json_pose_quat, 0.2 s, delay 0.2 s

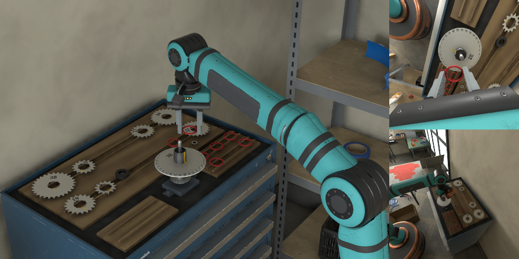R 625 -373 170, 0 0 -100, 98 18 -1, 40. Camera 216 1048 1073, 23 -82 -52, -96 -26 -1
{"arm": {"position": [0.625, -0.373, 0.170], "rotation": [0.000, -0.639, -0.769, 0.003], "gripper": 0.040}}

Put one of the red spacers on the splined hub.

{"arm": {"position": [0.644, -0.343, 0.134], "rotation": [0.002, -0.513, -0.858, 0.000], "gripper": 0.031}}
